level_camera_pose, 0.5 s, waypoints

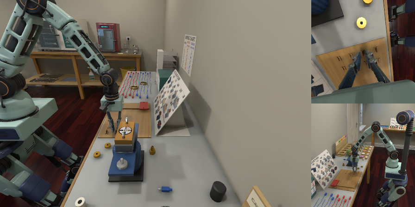R -196 480 612, 0 100 0, -100 0 -4, 19. Base. Camera 514, 2 47 88, 100 -3 0
R451620403500600500400500496019 B500500500

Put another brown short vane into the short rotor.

R451620403501600500400501496000
